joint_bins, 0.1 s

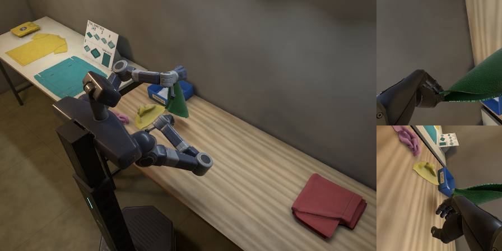R joints 32 60 -84 123 33 -79 14, 415 -7 964, 36 -13 -92, 48 88 6, 31, tips 15 23 124, 21 70 125, 4 70 125, -13 71 122, -27 73 109. L joints 7 109 -84 80 42 -103 10, 591 82 1207, 35 81 -47, -89 44 9, 0, tips 14 -42 125, 20 -52 126, 4 -52 125, -12 -47 122, -28 -49 109. Torso joints 573. Base. Camera -456 -1073 2305, 50 52 -69, 68 -73 -6

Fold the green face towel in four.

118 131 125 128 117 125 130 83 128 128 128 128 128 128 128 128 128 128 128 128 128 128 128 127 128 128 124 128 129 127 1 128 128 128 128 128 128 128 128 128 128 128 128 128 128 128 128 128 128 128
